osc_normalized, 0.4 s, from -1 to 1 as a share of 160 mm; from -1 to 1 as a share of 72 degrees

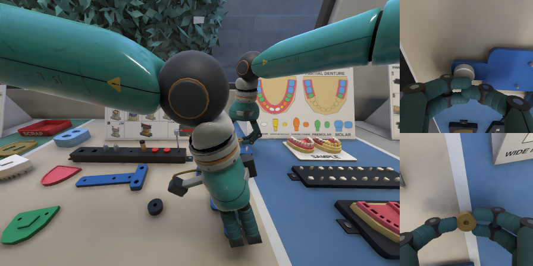R 590 -135 825, 1 -1 -100, -13 -99 1, 17, tips 0 -19 129, 12 16 130, -12 14 130. L 337 -74 824, -1 -35 -94, 100 -1 -1, 0, tips 0 2 127, 12 -2 128, -12 -3 129. Base. Head 0 28. Camera 199 0 1070, 88 0 -47, 0 -100 0

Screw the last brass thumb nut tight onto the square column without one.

[-0.064, 0.012, 0.396, 0.006, 0.009, 0.492, 0.95, 0.000, 0.008, 0.000, 0.000, 0.000, 0.000, 0.000, 0.000, 0.000, 0.000, 0.000, 0.000, 0.000, 0.000, 0.000, 0.99, 0.000, 0.000, 0.000, 0.000, 0.000, 0.000, 0.000, 0.000, 0.000, 0.000, 0.000, 0.000, 0.000, 0.000]
